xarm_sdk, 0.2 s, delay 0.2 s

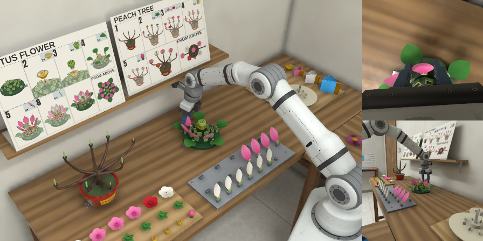R 755 -218 63, 19 1 -98, 6 -100 0, 43. Camera 59 990 1188, 40 -67 -63, -86 -52 1
arm.set_servo_cartesian([755.4, -217.8, 63.4, -180.0, -10.7, 3.3])
arm.set_gripper_position(334)

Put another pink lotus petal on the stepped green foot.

arm.set_servo_cartesian([754.8, -218.3, 63.1, -180.2, -10.3, 3.4])
arm.set_gripper_position(364)
